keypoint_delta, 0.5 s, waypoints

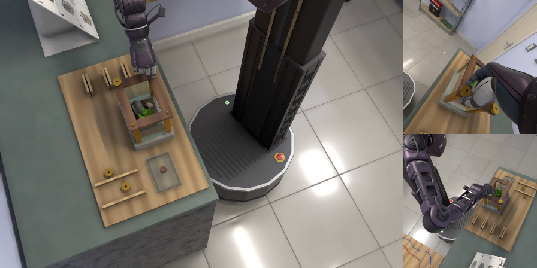R -122 1025 669, 0 100 0, 26 0 -97, 18, tips 10 17 105, 15 59 106, 6 37 60, -8 35 54, -18 33 49. Base. Camera 2066, 2 91 42, 100 -2 0

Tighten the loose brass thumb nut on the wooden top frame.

R500500500504500483495500517t494515499i508485498m500500499r500500500l500500500 B500500500
